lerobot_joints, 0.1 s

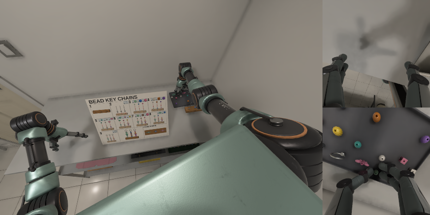R joints 51 21 32 13 -85 -120, 618 -452 821, 0 0 -100, -22 97 0, 12, tips 0 -15 145, 12 14 146, -12 14 147. L joints 23 17 90 17 -113 90, 522 340 876, 0 0 -100, 0 -100 0, 126, tips 0 75 145, 12 -74 147, -12 -74 147. Torso joints 734. Base. Camera 120 -32 1486, 52 -26 -81, -44 -90 0
{"right_j1.pos": 50.6, "right_j2.pos": 20.7, "right_j3.pos": 31.9, "right_j4.pos": 13.1, "right_j5.pos": -84.6, "right_j6.pos": -120.5, "right_grip.pos": 9, "right_thumb_x.pos": 0.0, "right_thumb_y.pos": -15.0, "right_thumb_z.pos": 145.2, "right_index_x.pos": 11.5, "right_index_y.pos": 13.7, "right_index_z.pos": 146.5, "right_middle_x.pos": -11.5, "right_middle_y.pos": 13.9, "right_middle_z.pos": 146.6, "left_j1.pos": 23.1, "left_j2.pos": 17.0, "left_j3.pos": 90.1, "left_j4.pos": 17.0, "left_j5.pos": -113.2, "left_j6.pos": 90.0, "left_grip.pos": 100, "left_thumb_x.pos": 0.0, "left_thumb_y.pos": 75.1, "left_thumb_z.pos": 145.4, "left_index_x.pos": 11.5, "left_index_y.pos": -74.1, "left_index_z.pos": 146.5, "left_middle_x.pos": -11.5, "left_middle_y.pos": -74.1, "left_middle_z.pos": 146.5, "t1.pos": 734.2, "forward.pos": 0.0, "left.pos": 0.0, "turn_left.pos": 0.0}

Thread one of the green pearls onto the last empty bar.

{"right_j1.pos": 50.7, "right_j2.pos": 20.7, "right_j3.pos": 31.3, "right_j4.pos": 13.0, "right_j5.pos": -84.1, "right_j6.pos": -120.6, "right_grip.pos": 9, "right_thumb_x.pos": 0.0, "right_thumb_y.pos": -15.0, "right_thumb_z.pos": 144.7, "right_index_x.pos": 11.5, "right_index_y.pos": 13.0, "right_index_z.pos": 146.1, "right_middle_x.pos": -11.5, "right_middle_y.pos": 13.8, "right_middle_z.pos": 146.0, "left_j1.pos": 23.2, "left_j2.pos": 17.0, "left_j3.pos": 90.0, "left_j4.pos": 16.9, "left_j5.pos": -113.2, "left_j6.pos": 90.0, "left_grip.pos": 100, "left_thumb_x.pos": 0.0, "left_thumb_y.pos": 75.2, "left_thumb_z.pos": 145.4, "left_index_x.pos": 11.5, "left_index_y.pos": -74.1, "left_index_z.pos": 146.5, "left_middle_x.pos": -11.5, "left_middle_y.pos": -74.1, "left_middle_z.pos": 146.5, "t1.pos": 734.1, "forward.pos": 0.0, "left.pos": 0.1, "turn_left.pos": 0.0}
